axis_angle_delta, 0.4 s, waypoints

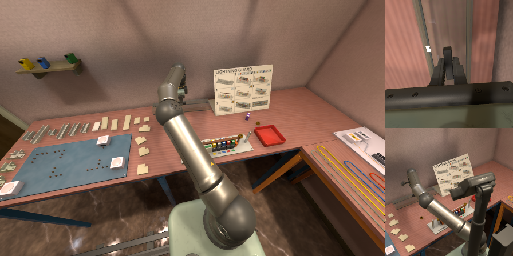R 717 68 90, 0 0 -100, 100 -7 0, 13. Base. Head -12 49. Camera 10 134 632, 65 -13 -75, -20 -98 0

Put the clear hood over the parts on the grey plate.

position: -8.6 -1.4 8.6; rotation: -0.17 0.20 0.96 1.0; gripper: 0.0
base: 0.0 0.0 0.0
head: 0.1 0.0
